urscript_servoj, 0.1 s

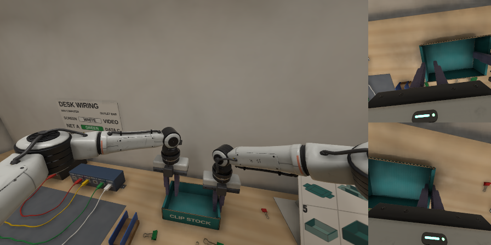R joints 102 4 -125 68 -64 65 51, 530 -37 26, 0 0 -100, 4 -100 0, 9. L joints 95 30 -100 83 95 -83 56, 521 153 77, 1 1 -100, 5 -100 -1, 27. Torso joints 306. Base. Camera 157 20 535, 91 20 -35, 22 -98 0
servoj([1.7800, 0.0732, -2.1808, 1.1857, -1.1162, 1.1304, 0.8986]) # right
rq_move(237) # right
servoj([1.6556, 0.5163, -1.7516, 1.4558, 1.6541, -1.4479, 0.9770]) # left
rq_move(202) # left
set_torso([0.306])
set_base([0.000, 0.000, 0.0000])

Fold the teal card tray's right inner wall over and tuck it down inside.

servoj([1.7471, 0.0590, -2.1976, 1.1562, -1.1134, 1.1127, 0.8845]) # right
rq_move(241) # right
servoj([1.6387, 0.5180, -1.7551, 1.4452, 1.6538, -1.4316, 0.9626]) # left
set_torso([0.304])
set_base([0.000, 0.000, 0.0001])
